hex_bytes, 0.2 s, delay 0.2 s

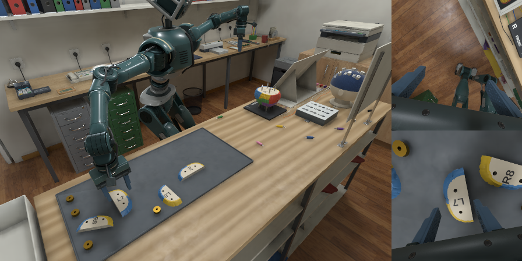R -272 587 512, 4 100 4, -78 6 -62, 61. L 277 358 1498, 0 100 0, -12 0 -99, 110. Base. Camera 642, -1 56 83, 100 2 0

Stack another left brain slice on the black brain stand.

7F98038F280080080072B800800800800800800000800800800
